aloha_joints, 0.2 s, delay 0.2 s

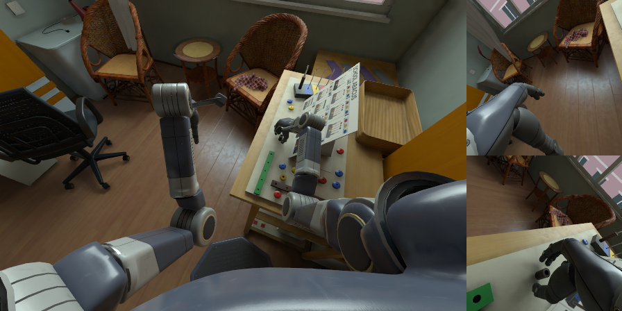R joints 14 26 12 73 14 -66 -32, 569 -343 36, 0 0 -100, 100 6 0, 42, tips 15 18 124, 24 75 126, 6 75 126, -10 40 62, -22 39 57. L joints -47 43 27 99 -30 -98 5, 519 36 245, 0 0 -100, -100 0 0, 96, tips 15 12 123, 23 -106 124, 6 -106 125, -10 -40 66, -21 -39 60. Torso joints 621. Base. Head -11 57. Camera 102 -15 688, 53 -11 -84, -20 -98 0
[-0.814, 0.743, 0.477, 1.726, -0.527, -1.713, 0.083, 1.00, 0.015, 0.012, 0.123, 0.023, -0.106, 0.124, 0.006, -0.106, 0.125, -0.010, -0.040, 0.066, -0.021, -0.039, 0.060, 0.248, 0.449, 0.213, 1.273, 0.242, -1.149, -0.566, 0.44, 0.015, 0.018, 0.124, 0.024, 0.075, 0.126, 0.006, 0.075, 0.126, -0.010, 0.040, 0.062, -0.022, 0.039, 0.057, 0.621, 0.000, 0.000, 0.000, -0.199, 1.001]

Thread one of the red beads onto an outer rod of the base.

[-0.814, 0.742, 0.477, 1.726, -0.527, -1.713, 0.082, 1.00, 0.015, 0.012, 0.123, 0.023, -0.106, 0.124, 0.006, -0.106, 0.125, -0.010, -0.041, 0.066, -0.021, -0.039, 0.060, 0.247, 0.454, 0.212, 1.288, 0.238, -1.167, -0.559, 0.44, 0.015, 0.018, 0.124, 0.024, 0.075, 0.126, 0.006, 0.075, 0.126, -0.010, 0.040, 0.066, -0.021, 0.039, 0.059, 0.621, 0.000, 0.000, 0.000, -0.202, 1.001]
